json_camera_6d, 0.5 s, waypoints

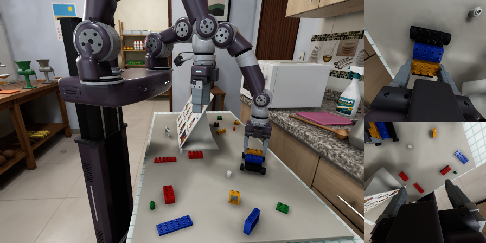R 62 -54 622, -1 94 34, -35 32 -88, 94. L 300 123 807, -1 94 34, -94 -13 32, 63. Base. Camera 1262, 1 -94 -34
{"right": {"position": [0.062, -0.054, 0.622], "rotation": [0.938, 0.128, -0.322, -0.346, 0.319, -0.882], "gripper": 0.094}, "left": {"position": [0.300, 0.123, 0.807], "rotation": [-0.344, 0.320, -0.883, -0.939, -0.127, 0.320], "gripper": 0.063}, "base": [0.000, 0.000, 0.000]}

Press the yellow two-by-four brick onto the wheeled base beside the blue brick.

{"right": {"position": [0.062, -0.054, 0.622], "rotation": [0.938, 0.127, -0.322, -0.346, 0.319, -0.882], "gripper": 0.094}, "left": {"position": [0.298, 0.126, 0.806], "rotation": [-0.344, 0.320, -0.883, -0.939, -0.126, 0.320], "gripper": 0.054}, "base": [0.000, 0.000, 0.000]}
